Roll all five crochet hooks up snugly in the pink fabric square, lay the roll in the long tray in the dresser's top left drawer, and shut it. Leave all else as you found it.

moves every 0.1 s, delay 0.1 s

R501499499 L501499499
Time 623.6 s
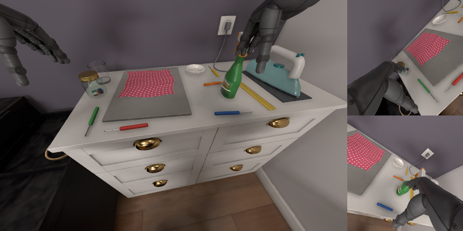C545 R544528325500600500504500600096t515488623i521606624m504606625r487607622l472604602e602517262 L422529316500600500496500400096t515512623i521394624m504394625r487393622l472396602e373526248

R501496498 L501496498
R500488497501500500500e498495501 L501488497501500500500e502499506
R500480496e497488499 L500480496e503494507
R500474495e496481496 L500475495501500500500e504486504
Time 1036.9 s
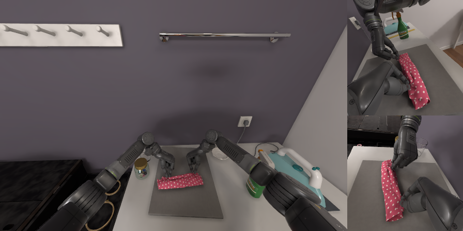C527 R523640356498591458414520547000t515538625i517550625m507545562r490543556l478542551e580593298 L490641350506593463401500484000t514460625i517447626m507455563r490457556l478458551e427605300

R500510506495500506500 L499509505493500499500
R500510504496500506500 L500509504494500499500
R501508502497499505500 L500508502495500499500
R501505500
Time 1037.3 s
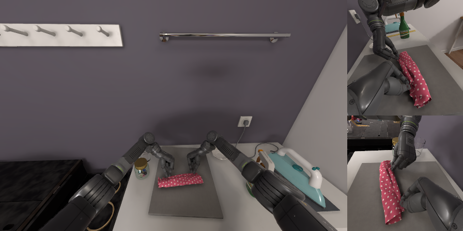C527 R523645359490587451412516546000t515538625i517550625m507545562r490543556l478542551e572593300 L490644353507588453401500485000t514460625i517447626m507455563r490457556l478458551e434602303

R500501499500500501500
R500499498 L499500498
hold
hold
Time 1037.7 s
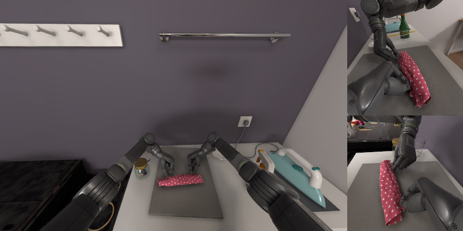C527 R523646359488586450412514545000t515538625i517550625m507545562r490543556l478542551e570593301 L490645353508587451401500485000t514460625i517447626m507455563r490457556l478458551e435601304

hold
hold
hold
Rt502516494
Rt501510496i501491496m500499503r500499502l500499501 Lt502489495i502510496m500500503r499501502l500501501
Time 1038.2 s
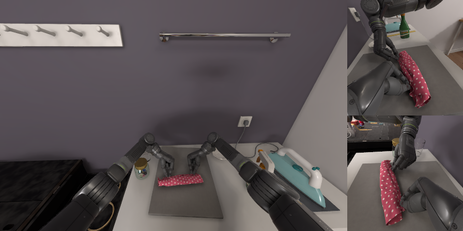C527 R523646359488586450412514545000t515538625i517550625m507545562r490543556l478542551e570593301 L490645353508587451401500485000t514460625i517447626m507455563r490457556l478458551e435601304

R500498499t500498499i499505500m500499506r500498506l501498505 L500499499t501502498i500496499m500501506r500503506l500501503
Rt500490499i498515500m500499510l501497506 Lt500511499i498487500m500503509r500502506l501503506
Rt501489500i498516500m500500509l501498506 Lt500513500i498486499m500501508r500501505l501502507
Rm500500505r500500502 L500499498500500500500m500500502
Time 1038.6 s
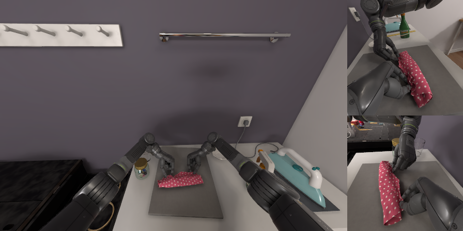C527 R523646359488586450412514545003t515533624i516559625m507543571r490541561l479539556e570593301 L490646353508587451401500485003t515466624i516440626m507457571r490459561l478461556e435600303

Rr500500502 Lt500504500i499496500m500499502r500500502
Rt500499500i500501500r500500502l500500502 Lr500500502
R500499499r500500502 Li500501500r500500502
Rr500500502 L500498500
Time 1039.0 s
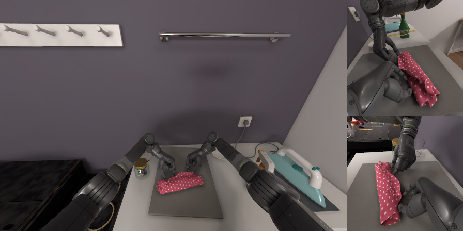C527 R523646359488586450412514545013t515527624i515567625m507544574r490541564l479539559e570593301 L490646353508587451401500485013t515473624i515433625m507457573r490459564l479461559e435601303

R500498500 Lr500501501
Rr500500501 L500498500
R500497500 L500498500
R499497501504499498500 L499498501504500501500
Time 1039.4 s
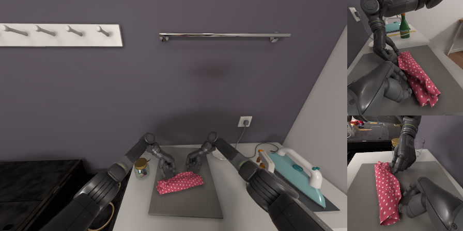C527 R523646360488586450412514545013t515527624i515567625m507544574r490540566l479539560e569593301 L490645353508587451401500485013t515473624i515433625m507457574r490460566l479461559e436600304

R499496502508499495500 L498498502509500502500
R500494503512501493500 L497495503512499502500
R500489503514503492500e526498493 L497491503514497502500
R500486501514506492500 L497488501515496503500
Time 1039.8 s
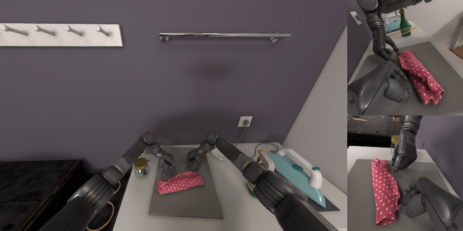C527 R524645362495592462413514547013t515527624i515567625m507544574r490540566l479539560e574593299 L489644355506593463401500483013t515473624i515433625m507457574r490460566l479461559e432602302

R499484499513508492500 L497486500515495503500
R497484497512510492500 L496484498514494503500
R497484496510511493500 L495484496513494503500
R498487496507509495500 L496487496510495502500e482500493
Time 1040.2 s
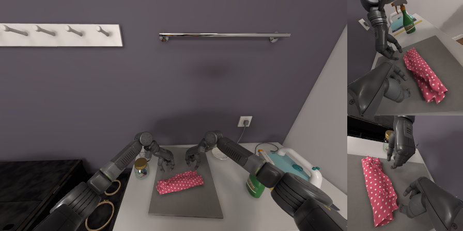C527 R523638362503598480422515560013t515527624i515567625m507544574r490540566l479539560e585591296 L487639356503599485403499475013t515473624i515433625m507457574r490460566l479461559e421606298

R498491497505507497500 L497491497506496501500
R499495498 L499495499503498501500
R500498498500501499500 L500499499
R500499499
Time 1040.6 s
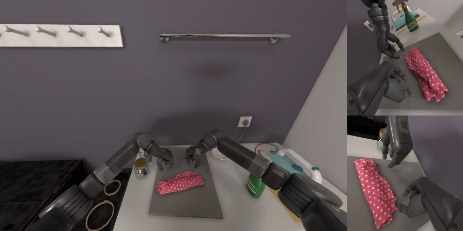C527 R523636362505599485428514568013t515527624i515567625m507544574r490540566l479539560e589590295 L487636356502600493404499471013t515473624i515433625m507457574r490460566l479461559e416606296

hold
hold
hold
L500498498
R500498498
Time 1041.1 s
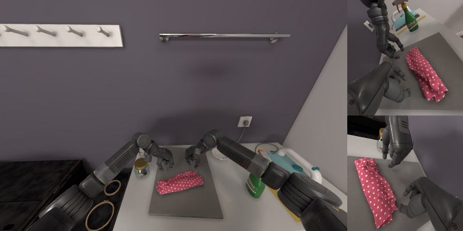C527 R523636362506599485428514568013t515527624i515567625m507544574r490540566l479539560e589590295 L486636356502600493404499471013t515473624i515433625m507457574r490460566l479461559e416606296

hold
hold
hold
L500498497501495500500t500505500i500495500
L501497494501489500500
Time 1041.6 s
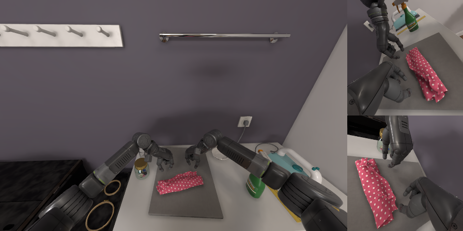C527 R523636362506599485428514568013t515527624i515567625m507544574r490540566l479539560e589590295 L486636356502600493404499471013t515473624i515433625m507457574r490460566l479461559e416606296

L501496491501485501500
L501495491502483501500
L501495491502481501500
L502495490502482501500
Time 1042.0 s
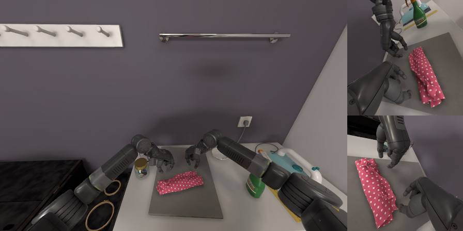C527 R523636362506599485428514568013t515527624i515567625m507544574r490540566l479539560e589590295 L487635353502600495412499452020t515477624i515429625m507457574r490460566l479461559e412609293

L502496490502482501500
L501496490501481501500
L501496491501481501500
L502496490501482501500
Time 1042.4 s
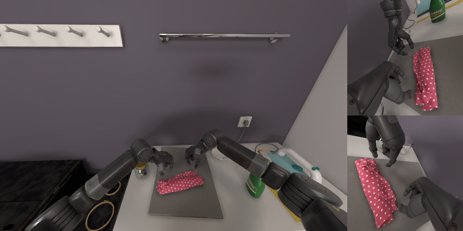C527 R523636362506599485428515568013t515527624i515567625m507544574r490540566l479539560e589590295 L487633350501600498429500430020t515478624i515429625m507457574r490460566l479461559e411611290

L502497490501482501500
L502499490501481501500
L502500491500481500500
L502501491500481500500
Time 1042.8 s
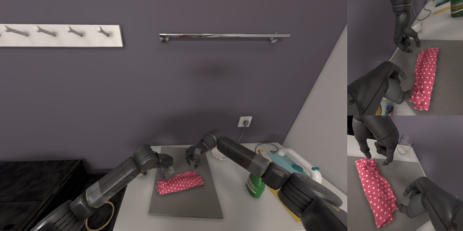C527 R523636362506599485428515568013t515527624i515567625m507544574r490540566l479539560e589590295 L488632346500600500448500415020t515478624i515429625m507457574r490460566l479461559e413615288

L502501490500482500500
L503501490500483500500
L502502492500484501500
L501505493500487501500
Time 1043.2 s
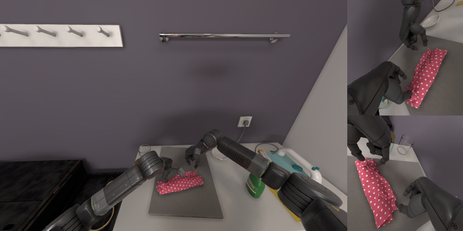C527 R523636362506599485428514568013t515527624i515567625m507544574r490540566l479539560e589590295 L489633342501600500476500403020t515478624i515429625m507457574r490460566l479461559e418618287

L501508495500492500500
L500511497
R499499499 L499511499500499500500
L499511499
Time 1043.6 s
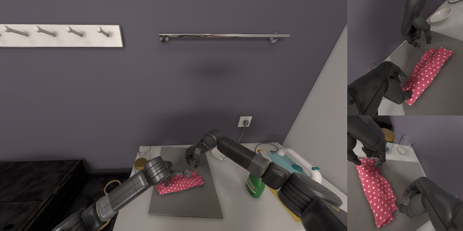C527 R523636362506599485428514568013t515527624i515567625m507544574r490540566l479539560e589590295 L489637341500600500489500401020t515478624i515429625m507457574r490460566l479461559e421621286

L500507499
hold
hold
hold
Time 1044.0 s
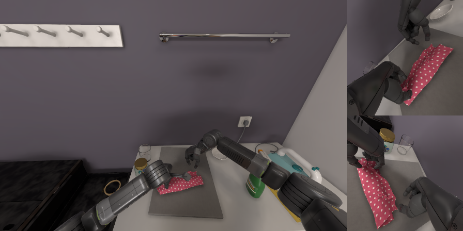C527 R523636362506599485428514568013t515527624i515567625m507544574r490540566l479539560e589590295 L489640341500600500490500401020t515478624i515429625m507457574r490460566l479461559e420622284

L499499500t500495500i500504500
L499499500500500501500
Li500504500
Lt500496500i500504500
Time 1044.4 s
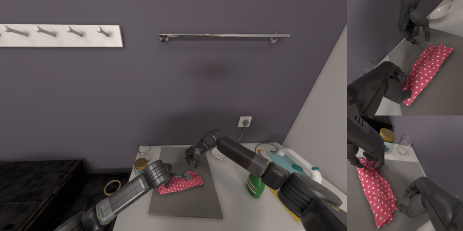C527 R523636362506599485428514568013t515527624i515567625m507544574r490540566l479539560e589590295 L489640341500600500490500401015t515474624i515431625m507457574r490460566l479461559e420622285

Li500504500
Lt500496500i500504500
Lt500496500i500504500
Li500504500
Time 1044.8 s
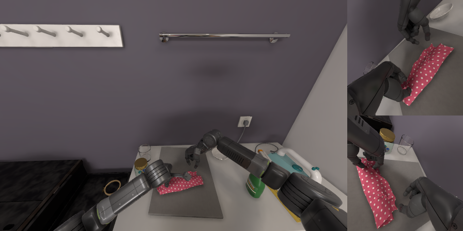C527 R523636362506599485428514568013t515527624i515567625m507544574r490540566l479539560e589590295 L489640341499600500490500401009t515470624i515436625m507457574r490460566l479461559e421622285

Lt500496500i500505500
Lt500496500i501505500
Lt500496500i501505500
Lt500496500i501505500
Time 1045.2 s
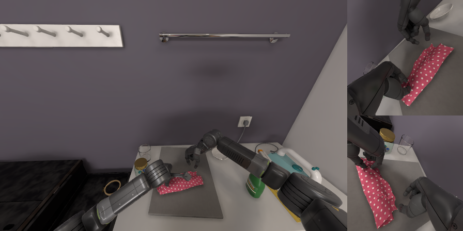C527 R523636362506599485428514568013t515527624i515567625m507544574r490540566l479539560e589590295 L489640341499600500490500401002t515465624i516441625m507457574r490460566l479461559e421622285

Lt500496500i500505500
Lt500496500i500505500
Lt500496500i501505499
Lt500495500i501506498
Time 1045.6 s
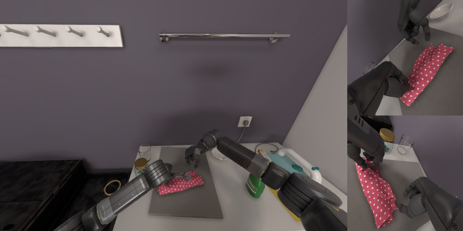C527 R523636362506599485428514568013t515527624i515567625m507544574r490540566l479539560e589590295 L489640341499600500490500401000t515462625i516446626m507457574r490460566l479461559e421622285

Lt500493499i501506498
Lt500495499i500503499
L499499500500501500500t501491497i501509497m500500499r500500499l500499499
L499498502500505500500t502486495i503514495m500500497r500500497l501500498e493495503
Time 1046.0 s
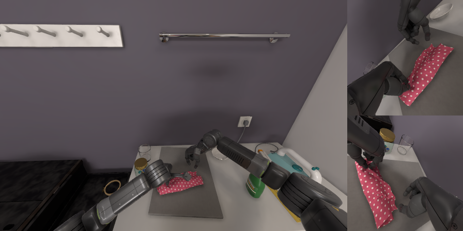C527 R523636362506599485428514568013t515527624i515567625m507544574r490540566l479539560e589590295 L489640341499600500489500401000t515461625i516446626m507457574r490460566l479461559e421622285

L498496504500510499500t502483493i503517493l501500497
L497496505501514499500m500500497r500500497l501499497
L497497506502516499500m500500497r500500497l501500497
L497497505503517498500m500500497r500500497l500500498
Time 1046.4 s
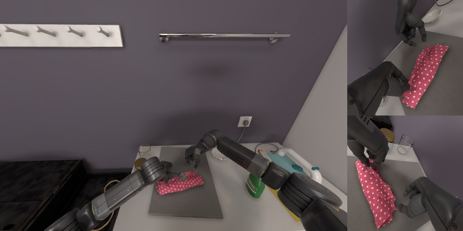C527 R523636362506599485428514568013t515527624i515567625m507544574r490540566l479539560e589590295 L489639343500600500476500403000t515461625i516447626m507456571r490460563l479461556e416619285

L497498505504517498500m500500497r500500497l500500498
L497499504505517498500m500500497r500499497l500500498
L497500504504517497500m500500497l500499498
L497502504504517497500m500500497r500499498l500499498
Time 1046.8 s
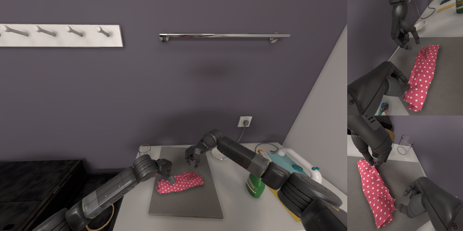C527 R523636362506599485428514568013t515527624i515567625m507544574r490540566l479539560e589590295 L488639346504600506450507414000t515461625i516447626m507456566r490460558l479461553e410617284

L497503504504517497500
L497503503504517497500m500499498r500499499l500499499
L497502504503516496500
L498502503502513497500r499499499l500499499
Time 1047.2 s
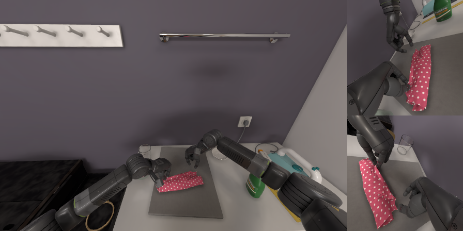C527 R523636362506599485428514568013t515527624i515567625m507544574r490540566l479539560e589590295 L487641348510599510430514430000t515461625i516447626m507456563r490459557l478459551e403615282

L499501502502509498500r499499499
L499500500r499498499
hold
L500499499500501500500r500499500
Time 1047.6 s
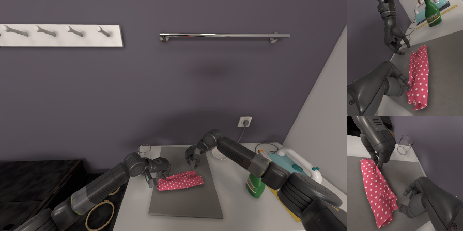C527 R523636362506599485428515568013t515527624i515567625m507544574r490540566l479539560e589590295 L486641349514598511424517438000t515461625i516447626m507455563r490457556l478458551e401613282

hold
hold
hold
hold
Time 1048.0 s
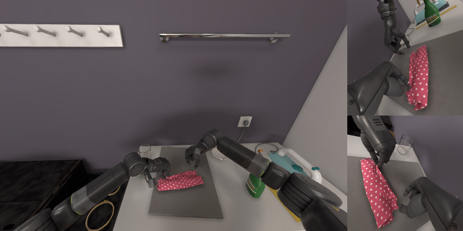C527 R523636362506599485428515568013t515527624i515567625m507544574r490540566l479539560e589590295 L486641349514598510423517439000t515461625i516447626m507455563r490457556l478458551e401613282

L499502503502498498500
L498505506504496496500
L498508507505495495500
L498508505505496495500
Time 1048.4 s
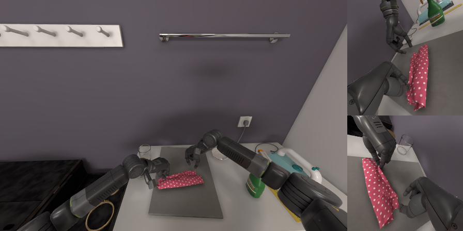C527 R523636362506599485428514568013t515527624i515567625m507544574r490540566l479539560e589590295 L486642350516598513425521437000t515461625i516447626m507455563r490457556l478458551e400614280

L498509504505496495500
L498509502504496496500
L499506500
hold
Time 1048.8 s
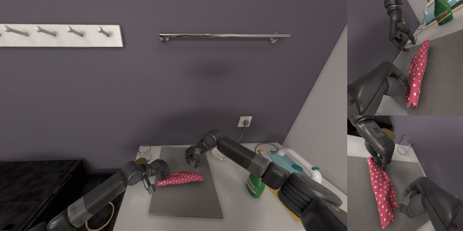C527 R523636362506599485428514568013t515527624i515567625m507544574r490540566l479539560e589590295 L485647353522595521432531434000t515460625i516447626m507455563r490457556l478458551e400618276

hold
hold
hold
hold
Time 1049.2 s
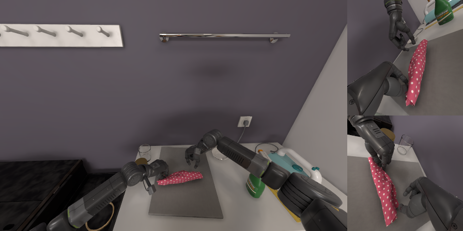C527 R523636362506599485428515568013t515527624i515567625m507544574r490540566l479539560e589590295 L485647353522595521432531434000t515460625i516447626m507455563r490457556l478458551e400619275

hold
hold
hold
hold
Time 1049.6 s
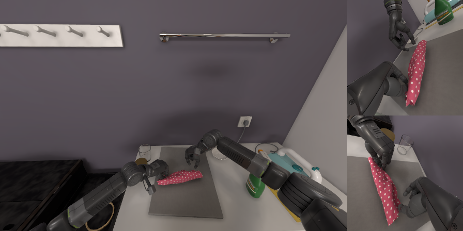C527 R523636362506599485428515568013t515527624i515567625m507544574r490540566l479539560e589590295 L485647353522595521432531434000t515460625i516447626m507455563r490457556l478458551e400619275

hold
hold
hold
hold
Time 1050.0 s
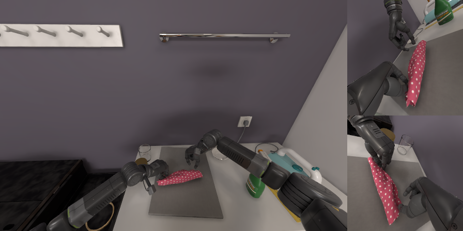C527 R523636362506599485428515568013t515527624i515567625m507544574r490540566l479539560e589590295 L485647353522595521432531434000t515460625i516447626m507455563r490457556l478458551e400619275

hold
R496496497503503502500
R492494494506508503500
R489493492507511504500
